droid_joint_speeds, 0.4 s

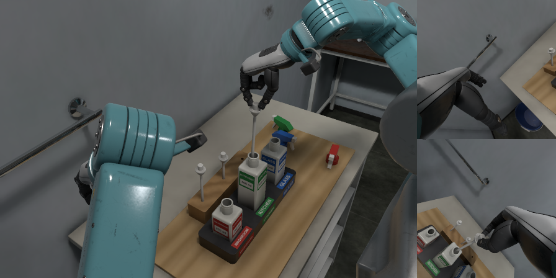R joints 132 28 -77 107 86 -92 65, 485 -60 359, 6 -1 -100, 97 25 6, 1, tips 15 35 124, 16 59 126, 7 44 63. L joints 127 65 -69 110 88 -101 44, 476 317 358, 0 0 -100, -100 0 0, 96, tips 15 12 123, 21 -106 124, 4 -106 125. Torso joints 213. Base. Camera 135 484 764, 53 -58 -62, -76 -65 -4

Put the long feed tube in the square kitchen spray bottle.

[-0.24, 0.11, -0.22, 0.41, -0.30, 0.21, 0.30, 1.00, 0.000, 0.000, 0.000, 0.000, 0.000, 0.000, 0.000, 0.000, 0.000, 0.00, 0.00, 0.00, 0.00, 0.00, 0.00, 0.00, 0.00, 0.000, 0.000, 0.000, 0.000, 0.000, 0.000, 0.000, 0.000, 0.000, -0.002, 0.000, 0.000, 0.000]
